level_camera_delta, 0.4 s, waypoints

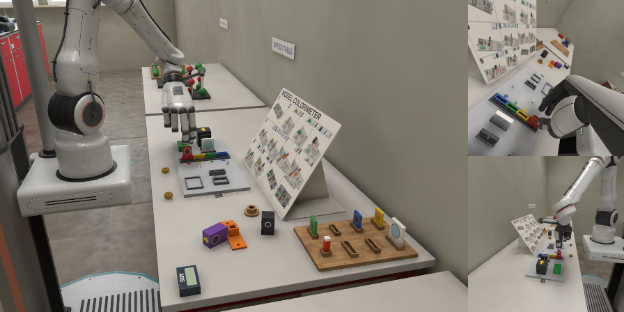R -170 489 1295, 1 100 -2, 28 -2 -96, 14, tips 21 49 177, 33 84 178, 9 84 178, -14 58 93, -31 56 85. Base. Camera 592, 0 40 92, 100 1 0

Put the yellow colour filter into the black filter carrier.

R500500500500500500501t500500500i500500500m500500500r500500500l500500500 B500493500
